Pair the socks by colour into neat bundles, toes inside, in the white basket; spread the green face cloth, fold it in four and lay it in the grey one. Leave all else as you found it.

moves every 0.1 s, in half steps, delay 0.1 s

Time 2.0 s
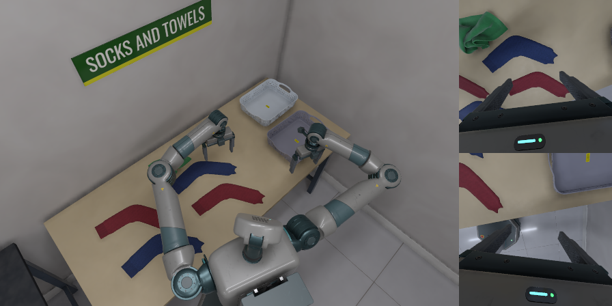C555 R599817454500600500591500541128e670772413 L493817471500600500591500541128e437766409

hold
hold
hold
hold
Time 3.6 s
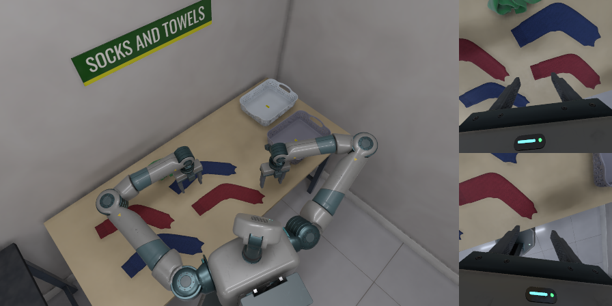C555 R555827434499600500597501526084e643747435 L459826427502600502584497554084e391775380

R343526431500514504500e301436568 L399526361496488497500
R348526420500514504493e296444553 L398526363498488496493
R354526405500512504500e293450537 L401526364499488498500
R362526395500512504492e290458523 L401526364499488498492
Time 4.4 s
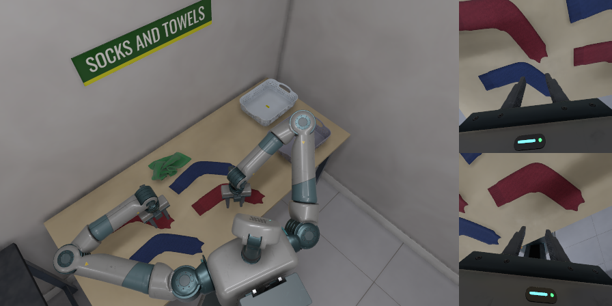C555 R509836404497600501599503511053e572727447 L424836381505600503576494565053e363783320

R410526384499514503500e324490456 L399526365499488498500
R409530394499512503494e332500450 L400528367497486499494
R398536403497514504500e338512445 L402534366497486499500
R391548412497514504497e342526443 L407546368498486501497
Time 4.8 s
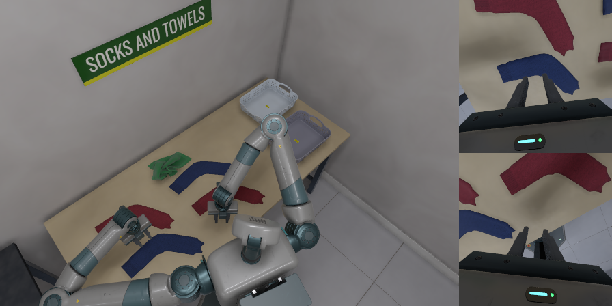C555 R496840389496600501600504505039e550726441 L410840363506600503572494569039e364785293

R387564418497516504500 L412562374501486502500
R393578424499516503500 L419578384502484504500
R411580437499514503500 L433578406503486505500
R432572454499512503500 L451570428501488506500
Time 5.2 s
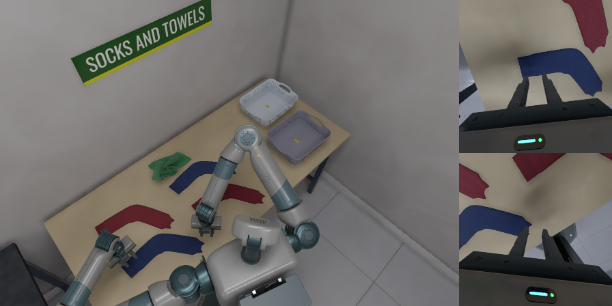C555 R479850376496600501600504496036e525731432 L396850344506600504566493575036e373784261

R458550474 L471546456
R480528487 L487524478
hold
hold
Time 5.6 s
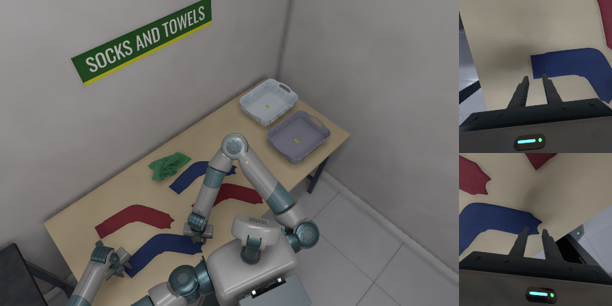C555 R472858371495600500600505492036e513739427 L390858337504600504563494577036e380782250

hold
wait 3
R504498498 L504496500
R506496499 L506496499
hold
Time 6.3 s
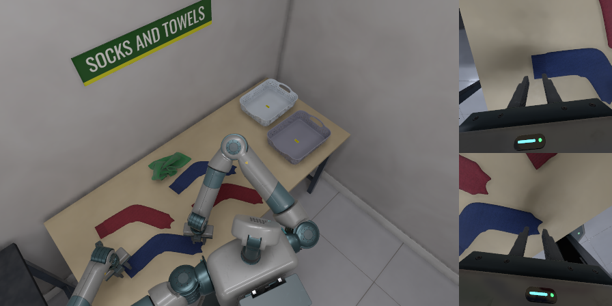C555 R472858371495600500600505492036e513739427 L390858337504600504563495577036e380782250

hold
hold
hold
R497520495501506502500 L493518513502506499500
R494542492501510502500 L484540526502512499500
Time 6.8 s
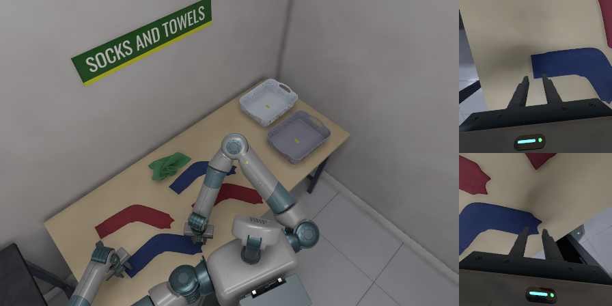C555 R472858371495600500600505492036e513739427 L391858337504600504563495577036e380782250

R494568492501510502500e464564505 L484564526
R496580496e469602527 L489578519
R501574497e483614542 L499572507
R504558498e491610540 L503558501501502502500
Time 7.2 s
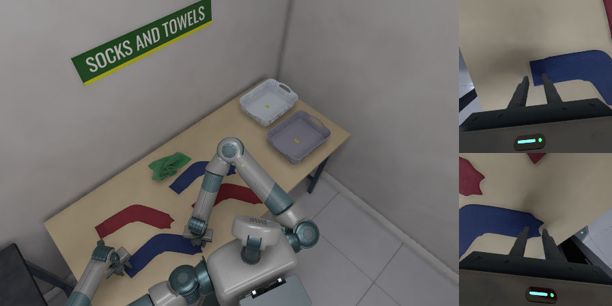C555 R471866371494600501599506487036e508747428 L388867340505600504567494574036e377783254

R504536498e499574530 L504534498
hold
hold
hold
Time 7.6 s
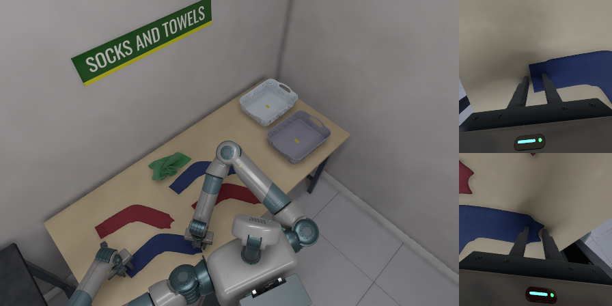C555 R471873371494600501599506487036e508760433 L388873341504600505568494573036e376784256

hold
R502504499500500500500 L502504499499500498500
R501502497 L504502498
R497502499 L505502502
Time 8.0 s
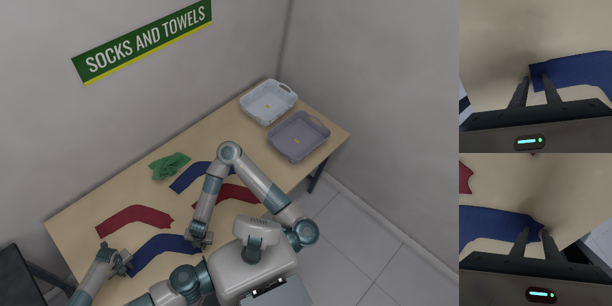C555 R471873371495600501599506487036e508760433 L388873341504600504568495573036e376784257

R493502499498500501489 L509502504500500500488
R488502499 L512502510
R487502500500500500490 L514502511500500500488
R486502503500500500490 L514502511
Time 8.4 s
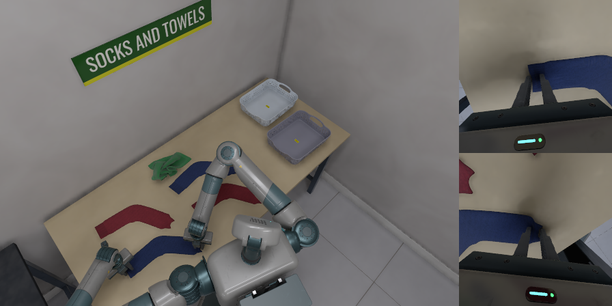C555 R470873370495600500599505487025e508761433 L389873341504600504568495574024e376784257

R486502503500500500493 L514502511500500500494
R487504502500500500493 L513502509499500498494
R489504501500500500495 L511504508
hold
